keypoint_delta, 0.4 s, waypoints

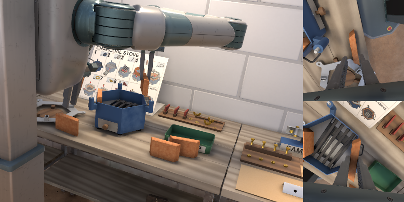R 11 362 1251, 0 100 0, 99 0 14, 19. L -275 462 1123, -18 98 10, -49 0 -87, 32. Base. Camera 589, 4 35 94, 99 -11 0

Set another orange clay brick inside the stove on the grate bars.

R497503500519500503481500497 L499504497499501500497500501 B500500500
